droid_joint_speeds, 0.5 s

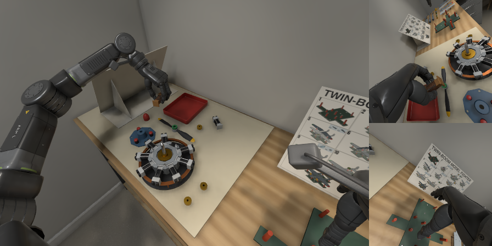R joints 114 49 -67 103 -103 98 -131, 527 -232 1074, 0 0 -100, 100 0 0, 96, tips 15 -12 123, 21 106 124, 4 106 125, -13 107 122, -28 104 102. L joints 124 54 -99 63 128 -84 -54, 571 353 1022, 0 0 -100, -42 91 0, 18, tips 16 -30 124, 24 -63 125, 6 -63 125, -10 -43 56, -22 -42 51. Torso joints 179. Base. Camera 286 -144 1398, 46 57 -68, 73 -68 -8

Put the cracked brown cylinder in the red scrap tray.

[0.00, 0.01, 0.00, 0.01, 0.00, 0.00, 0.00, 0.00, 0.000, 0.000, 0.000, 0.000, 0.000, 0.000, 0.000, 0.000, 0.000, 0.000, 0.000, 0.000, 0.000, 0.000, 0.000, 0.01, 0.01, 0.00, 0.01, 0.00, 0.00, 0.00, 0.96, 0.000, 0.000, 0.000, 0.000, 0.000, 0.000, 0.000, 0.000, 0.000, 0.000, 0.000, 0.000, 0.000, 0.000, 0.000, 0.000, 0.050, 0.062, -0.458]
